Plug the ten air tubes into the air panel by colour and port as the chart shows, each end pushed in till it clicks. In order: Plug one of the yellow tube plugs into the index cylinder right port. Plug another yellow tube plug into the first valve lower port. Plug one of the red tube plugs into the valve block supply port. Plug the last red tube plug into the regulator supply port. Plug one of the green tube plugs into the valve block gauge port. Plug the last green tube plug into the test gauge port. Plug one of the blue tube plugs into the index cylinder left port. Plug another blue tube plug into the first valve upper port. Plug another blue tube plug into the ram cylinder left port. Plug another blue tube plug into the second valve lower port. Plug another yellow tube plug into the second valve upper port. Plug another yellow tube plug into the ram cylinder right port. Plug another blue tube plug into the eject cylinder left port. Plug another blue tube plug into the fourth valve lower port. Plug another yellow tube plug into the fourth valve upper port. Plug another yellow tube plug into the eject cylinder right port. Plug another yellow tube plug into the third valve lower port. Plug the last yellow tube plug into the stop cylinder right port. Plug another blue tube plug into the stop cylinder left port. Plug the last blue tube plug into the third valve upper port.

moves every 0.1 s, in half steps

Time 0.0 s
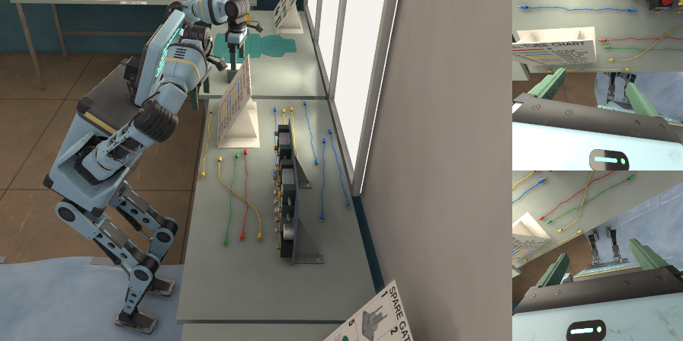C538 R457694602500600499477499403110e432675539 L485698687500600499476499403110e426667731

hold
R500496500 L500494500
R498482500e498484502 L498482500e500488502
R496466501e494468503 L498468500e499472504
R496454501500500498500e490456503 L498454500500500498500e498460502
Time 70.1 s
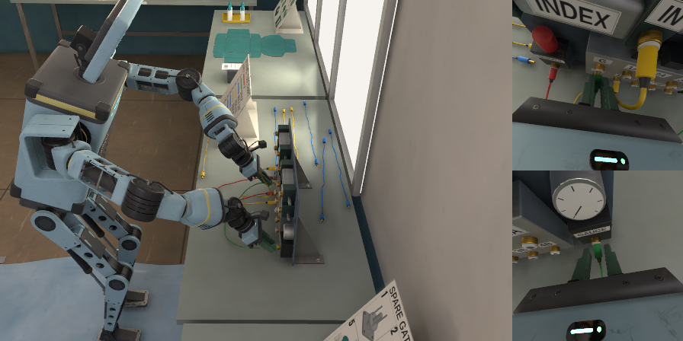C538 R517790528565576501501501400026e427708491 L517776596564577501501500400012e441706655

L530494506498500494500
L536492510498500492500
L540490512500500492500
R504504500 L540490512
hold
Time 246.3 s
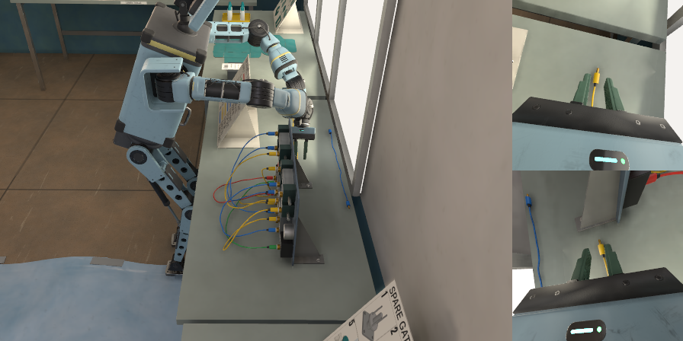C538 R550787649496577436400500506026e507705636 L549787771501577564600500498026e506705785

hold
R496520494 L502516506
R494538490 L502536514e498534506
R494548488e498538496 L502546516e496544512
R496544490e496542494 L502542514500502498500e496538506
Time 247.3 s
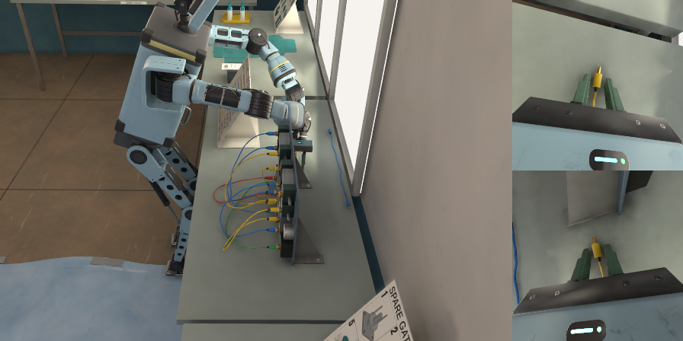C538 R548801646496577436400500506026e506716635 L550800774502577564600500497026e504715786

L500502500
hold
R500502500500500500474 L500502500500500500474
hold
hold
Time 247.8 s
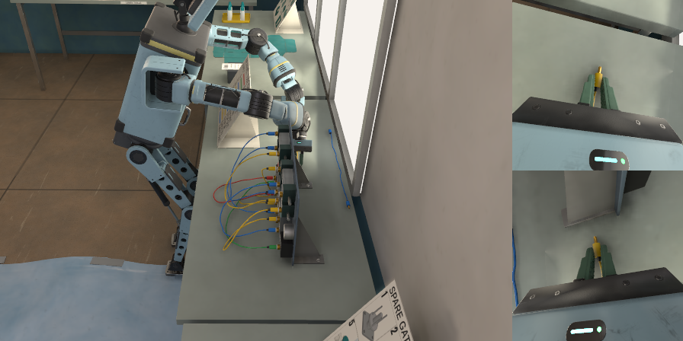C538 R548801646496577436400500506012e506716635 L550800774502577564600500497012e504716785

hold
hold
hold
R502480504 L502480498
R502456508 L500458492
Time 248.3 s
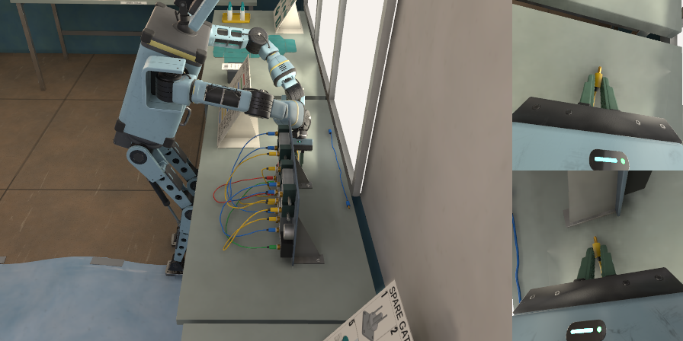C538 R548800647496577436400500506012e506715635 L550799774502577564600500497012e505715786

R502430510500492500500 L498434482500506500500
R498422510500482502500 L494426470500514500500
R496424510500472500500e500434474 L492426462500524500500e502442506
R496434508500466500500 L488434458502532502500e502444502
R498438508500464500500 L488438454502534502500e500450500
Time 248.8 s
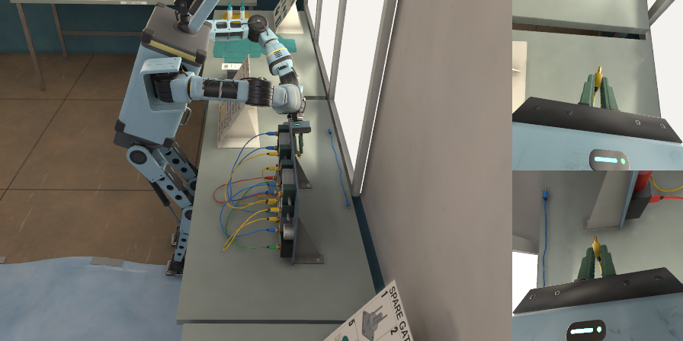C538 R548779650511577437402500483012e506699628 L548779765515576563597500477012e505701788

R498438506500464500500 L490440452500534500500e498452498
R498438508500464500500 L490440452500534500500
R496440508500464500500 L488440452500536500500
R496440508498464500500 L488440454500534500500
R496440508498462500500 L488438454500534500500
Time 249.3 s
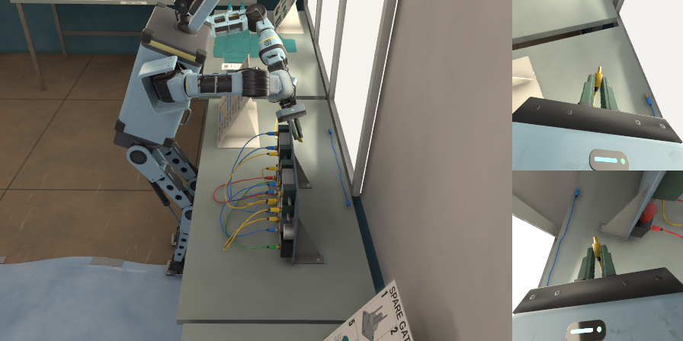C538 R547762652532576444413500450012e502686620 L545762752535576554584499446012e504689788

R496440510500462500500e478450474 L488440452500534502500
R496438510500464500500 L488440452500534502500e490454498
R496438510500464500500 L486440452500534500500e490456494
R496440510500464502500 L486440450500534500500e488454496
R496440510500464500500 L486440450500536500500
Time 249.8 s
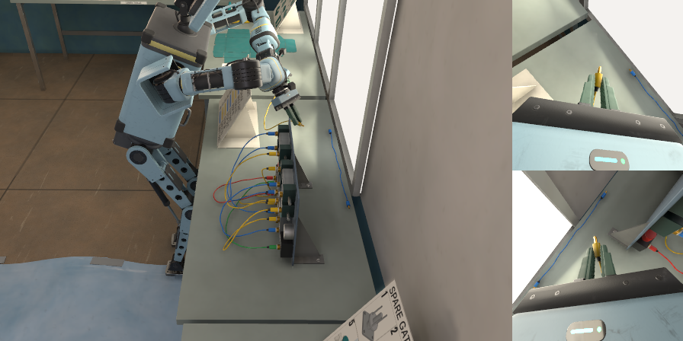C538 R545745654549577459436500423012e495674611 L541745738551576540562500422012e501677787

R496436512500464500500 L488436450500536500500
R494442510500464500500 L486442452500534502500
R496438512500464500500 L488438450500534500500
R494440510500464500500e460474462 L486440450500534500500
R492440512500462500500 L484440450500534500500
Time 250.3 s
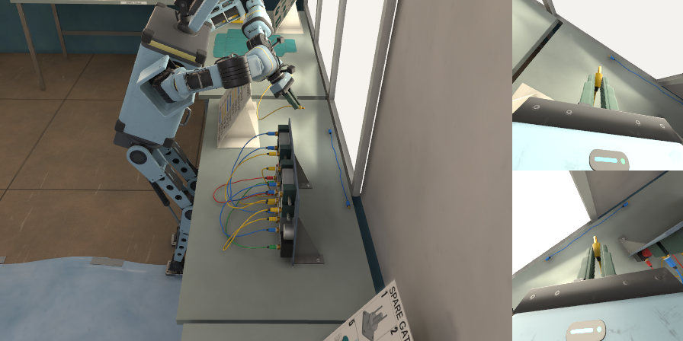C538 R544729658561577478466500406012e486666601 L537729725561576522533500406012e498668787

R492438512500462500500 L486438450500534500500e484468500
R492440512500464500500 L486440452500534500500e484470500
R494446510500468500500 L486448456500530500500e486474502
R494456508500474500500 L488456464500526500500
R496466508500480500500 L492466472500520500500
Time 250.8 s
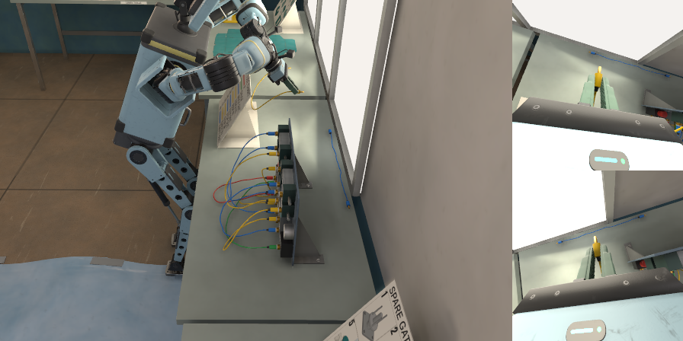C538 R542714660564577497495500400012e476663592 L534714713565576504506500400012e494660787

R498478504500486500500 L494478480500514500500
R500486502500492500500e496508490 L498488490
hold
L500500500
hold
hold
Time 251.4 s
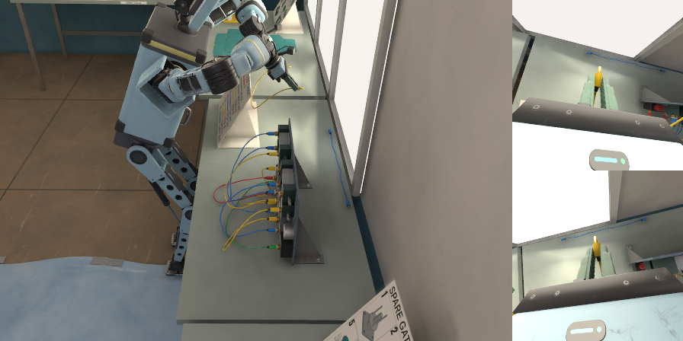C538 R542712661564577500500500400012e475664590 L533712711565576501501500400012e493659787

hold
R500502500
hold
R498502500
hold
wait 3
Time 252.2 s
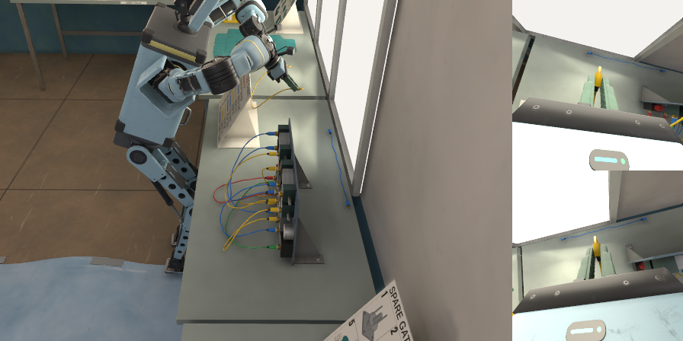C538 R541712661564577500500500400012e475664590 L533712711565576501501500400012e493659787

B499498500
B498495500
B497492500
B496489500
R500500498 B495487500
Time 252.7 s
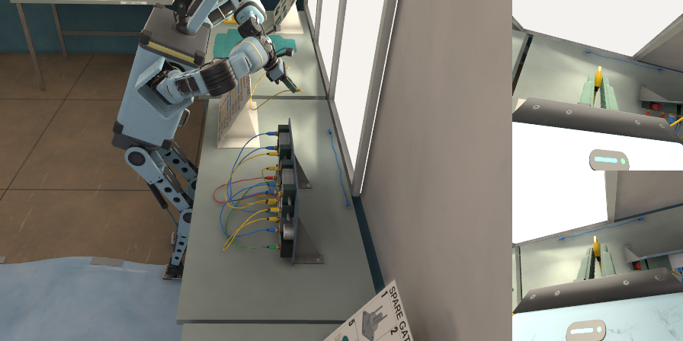C538 R540712657564577500500500400012e474664587 L532712707565576501501500400012e492659784

B494485500
B493482500
B493480500
B492478500
B491475500
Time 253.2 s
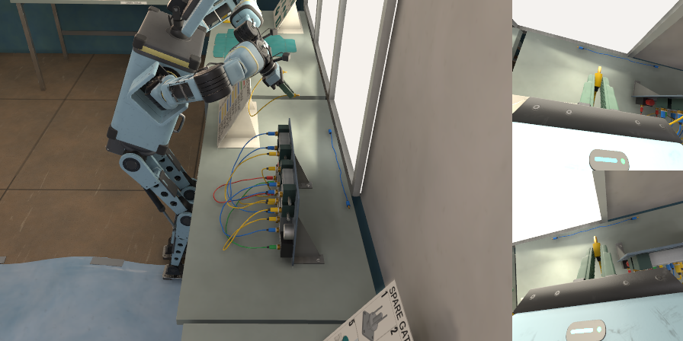C538 R536712646564577500500500400012e470664577 L528712697565576501501500400012e489659774

B490473500
B489472500
B488470500
B488468500
B488466500
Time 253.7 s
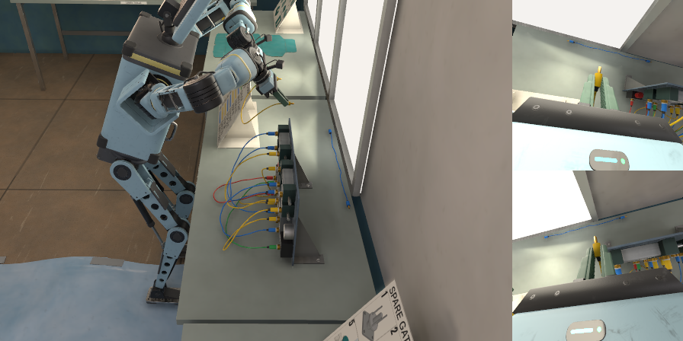C538 R530712630564577500500500400012e464664561 L522712680565576501501500400012e483659758

B487465499
B486464499
B486463500
B486462500
B486461500
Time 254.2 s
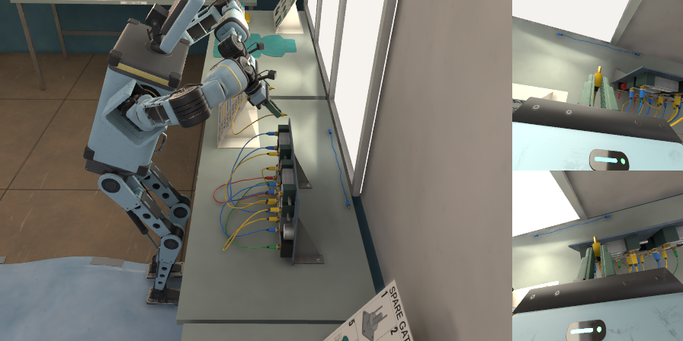C538 R523712612564577500500500400012e457664541 L515712662565576501501500400012e475659738

B485461500
B485460500
B485460500
B485460500
B485460500
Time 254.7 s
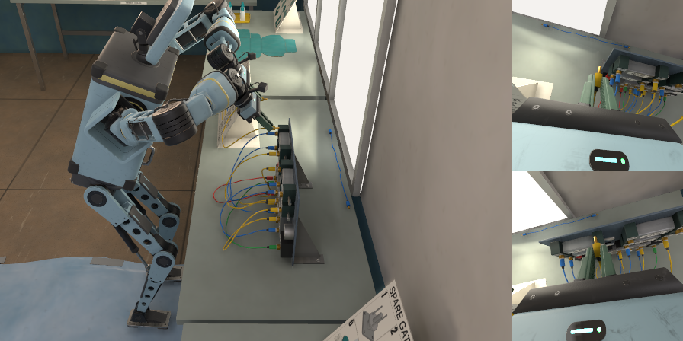C538 R514712588564577500500500400012e449664519 L506712638565576501501500400012e467659716

B485460500
B485461500
B486462500
B486463500
B486464499
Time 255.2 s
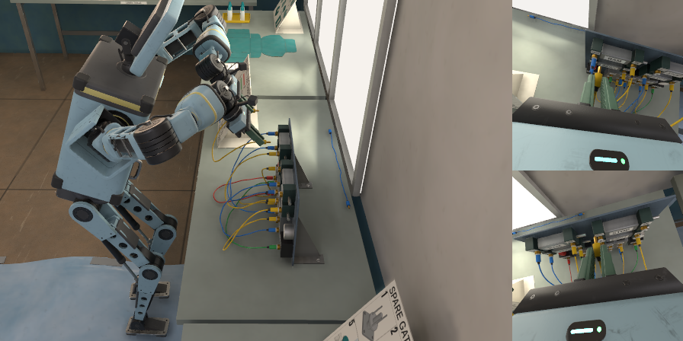C538 R507712567564577500500500400012e441664498 L498712617565576501501500400012e460659695

B487465499
B488466500
B488467500
B488469500
B489471500
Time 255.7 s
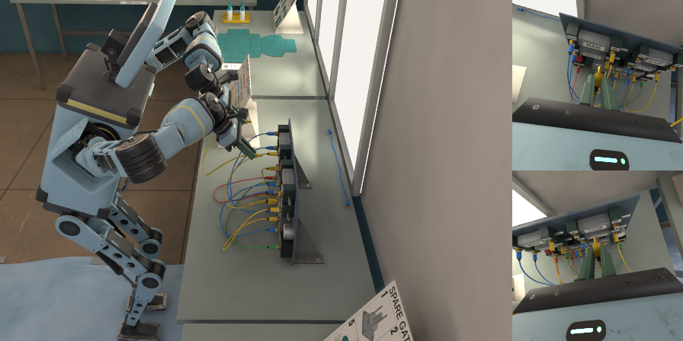C538 R500712548564577500500500400012e434665480 L492712599565576501501500400012e453659676

B490473500
B490474500
B491476500
B492479500
B493482500
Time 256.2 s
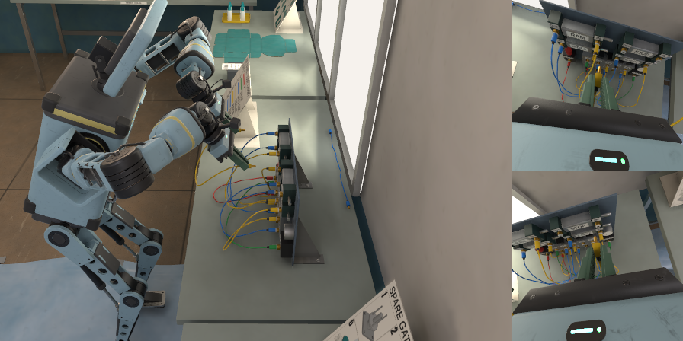C538 R495712536564577500500500400012e429664466 L487712586565576501501501400012e448659663

B494484500
B495486500
B496489500
B497491500
B498494500
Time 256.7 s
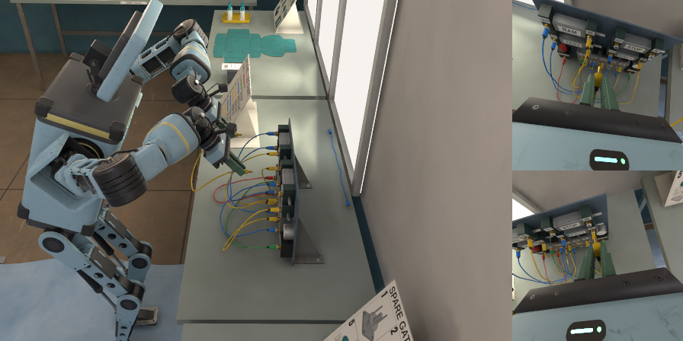C538 R493712529564577500500500400012e426665459 L485712579565576501501500400012e445659656

B499497500
hold
hold
hold
hold
hold
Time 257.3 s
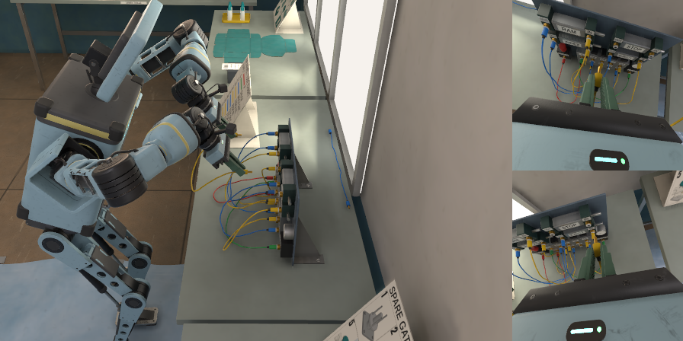C538 R493712529564577500500500400012e426664458 L485712579565576501501500400012e445659655

R502504498 L512518492
R504508496 L526538484
R506514494 L540558474
R508518494 L546570468
R508520494 L544582464e526544456
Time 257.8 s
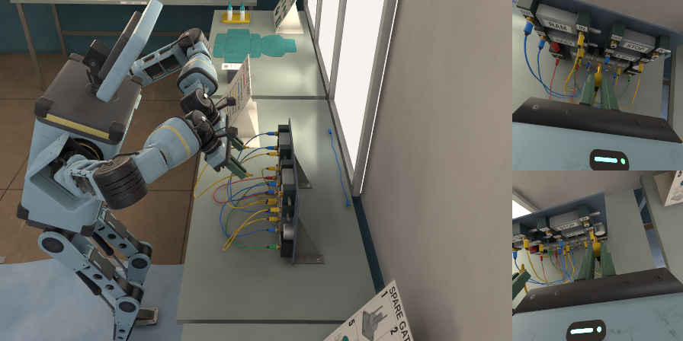C538 R494715528564577500500500400012e427666458 L491721575564576501501501400012e450667649

R506520492 L536588460e524548454
R506520492 L512592458e522550450
R506522492e502506498 L488596458e518552450
R508516492e500504498 L468586458498502500500e510546450
R508520492 L454590462e510548452
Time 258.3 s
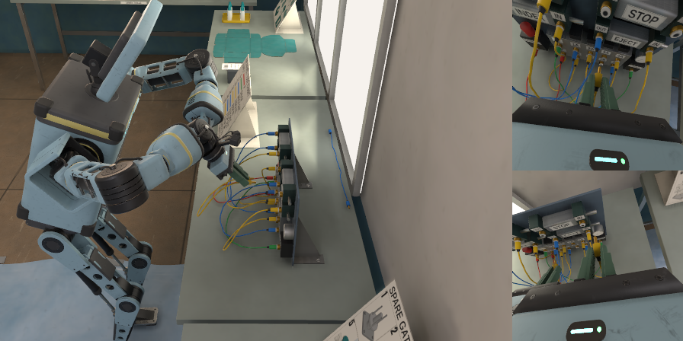C538 R496720526564576500500500400012e427668457 L494748563564576501501500400012e455680635

R508522492 L464594468e508554452
R508518492 L488596474e506558456
R508520494 L522596484
R508520494 L548588492
R508520494 L560580499
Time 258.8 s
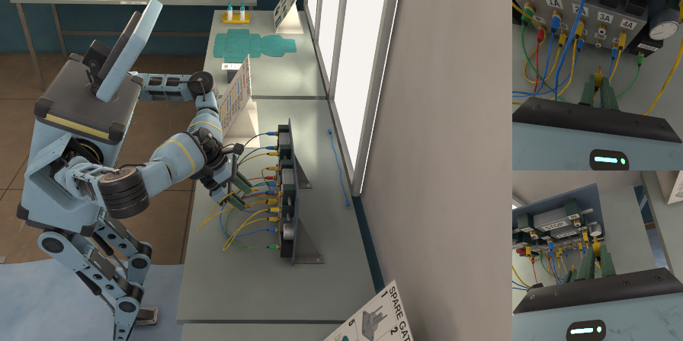C538 R498725524564577500500500400012e428672456 L493771557564577501501500400012e457697625

R506520492 L560574501e500556486
R506516492 L552560500e496542484
R506514494 L540546500
R504510496 L528528500
R502510498 L516520502
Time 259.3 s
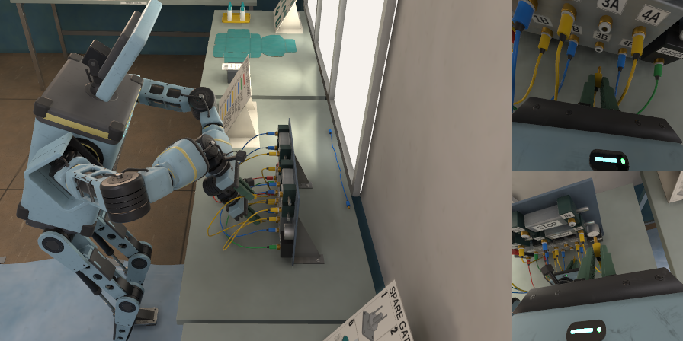C538 R499730522564577500500500400012e429674455 L507789557564577500501500400012e456708622

L508506500
hold
R500500500 L500500500
hold
hold
L512498506
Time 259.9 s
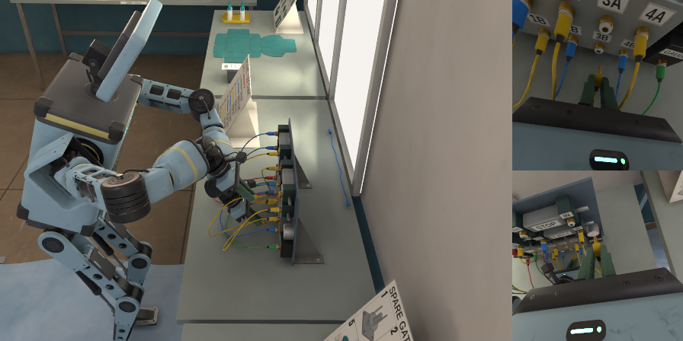C538 R500731522564577500500500400012e429674455 L508790557564577500501500400012e456709622

L522496510
L526496510
L522498506
L516498502
L512500502
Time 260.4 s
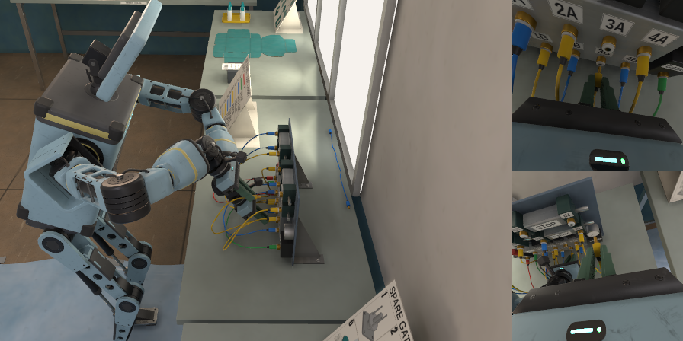C538 R500731522564577500500500400012e429674455 L514789559564577500501500400012e457710623

L512500500
L514500500
L514500500
L516500500
hold
